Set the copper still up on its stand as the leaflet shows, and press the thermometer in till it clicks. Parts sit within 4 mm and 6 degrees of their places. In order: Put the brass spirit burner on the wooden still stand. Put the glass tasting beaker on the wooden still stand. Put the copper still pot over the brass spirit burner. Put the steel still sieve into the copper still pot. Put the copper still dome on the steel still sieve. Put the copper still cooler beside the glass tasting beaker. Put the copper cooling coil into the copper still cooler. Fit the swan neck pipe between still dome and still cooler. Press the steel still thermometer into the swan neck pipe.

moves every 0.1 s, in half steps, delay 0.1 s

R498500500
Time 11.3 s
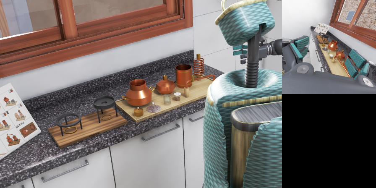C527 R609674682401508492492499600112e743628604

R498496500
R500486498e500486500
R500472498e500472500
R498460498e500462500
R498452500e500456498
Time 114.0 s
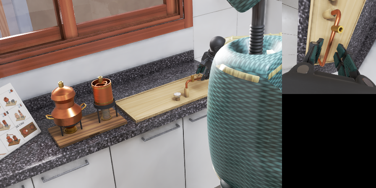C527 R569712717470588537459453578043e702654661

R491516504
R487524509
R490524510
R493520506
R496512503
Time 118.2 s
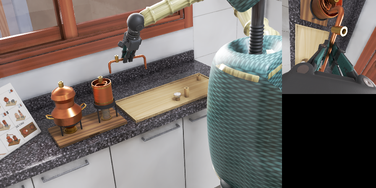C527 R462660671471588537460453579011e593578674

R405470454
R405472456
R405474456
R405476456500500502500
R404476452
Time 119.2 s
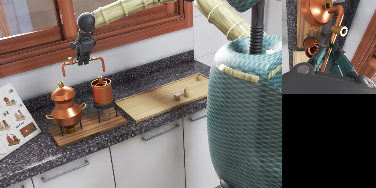C527 R411651648471588537460454579011e544579651

R482520491
R498510498
R502504500
hold
hold
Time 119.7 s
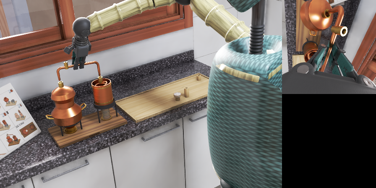C527 R409654647470588537460453579011e541581650

hold
R502500500
R502504502
R502508502
R502510500502502500500
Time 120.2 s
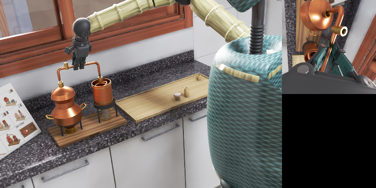C527 R409655647470588537460453579011e542581650

R502510500
R500508498
R500508500
R500508500
R500510500
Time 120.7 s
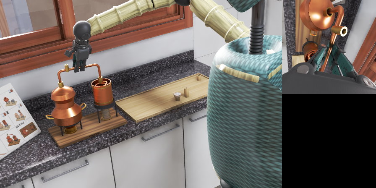C527 R409658647471588538461453579011e541582650

R502510498
R502508498
R500508500
R500508500
R500508498
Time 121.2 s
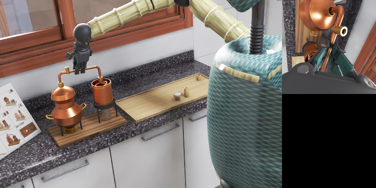C527 R409661647471588538461453579011e540583651

R502508498
R502506498
hold
hold
R500504500498500500517
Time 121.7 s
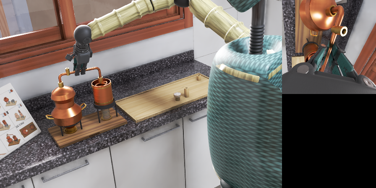C527 R410662647471587539461452579011e540583650

hold
hold
hold
hold
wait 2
R503488495
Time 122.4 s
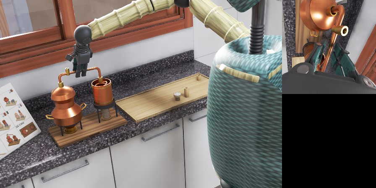C527 R410663647471588538461453579028e540584651

R508476490
R513460483
R520456479
R535470493500504500500
R553488508498508502500
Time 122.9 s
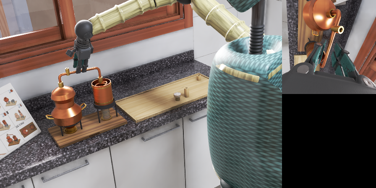C527 R413654643471588538461453579028e545577651

R572510524495516507500
R589524535492524510527e575494546
R594532538492530512500e577500547
R594538540492532512500e576500542
R590540541492530512500
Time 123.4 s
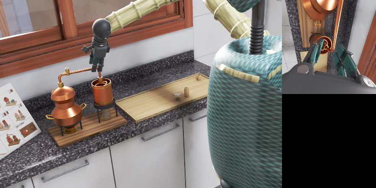C527 R436659651470587540483454587055e565575662

R590542541492530512500
R588544541492532512500
R588544543490532512500
R588544543492530512500
R588546543492532512500
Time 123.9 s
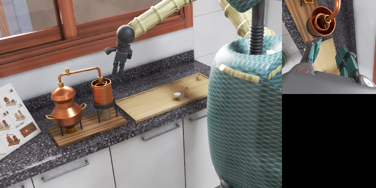C527 R460671663471586541515461591055e586578672

R588546543492532512500
R587546543492530512500e578534533
R587548543492530512500e580540533
R586548542492532512500e579540529
R586550542492532512500
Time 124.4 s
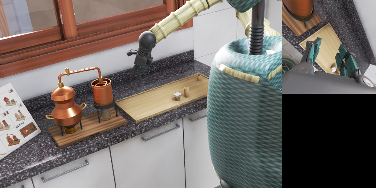C527 R485684675473586543546472584055e608588681

R586550542492532512500
R586552542493532514500
R584552542493530514500
R584556540492530512500
R581558538494532511500
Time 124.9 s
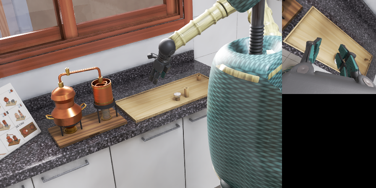C527 R508699687474586544572486568055e632602685

R577562537494532511500
R575564536492530512500
R564566532494524509500
R550562522497518507500e543550501
R529548512499510504500
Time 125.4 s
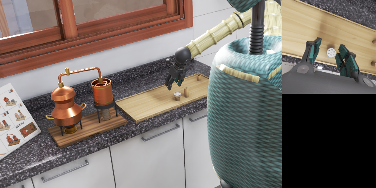C527 R528717697477586545588499548055e649617686

R511532504
R502514500
hold
hold
hold
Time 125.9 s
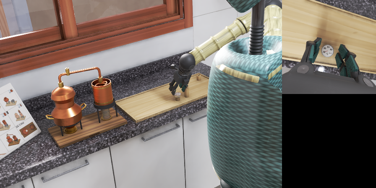C527 R531723698477586545589500545055e650619686

R500508498
R498518498
R498530498
R500536500
R502532500
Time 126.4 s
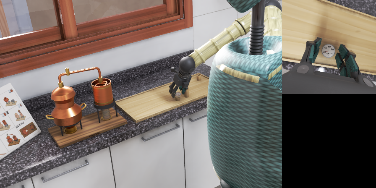C527 R531729698477586545589500545055e648621687

R502522498
R500512498
hold
hold
R500498498500500500479
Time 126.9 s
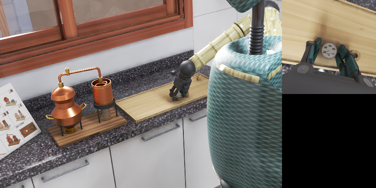C527 R531732698477586545589500545055e646622688

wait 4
R500500498500500500492
hold
hold
R500488498
R500474498
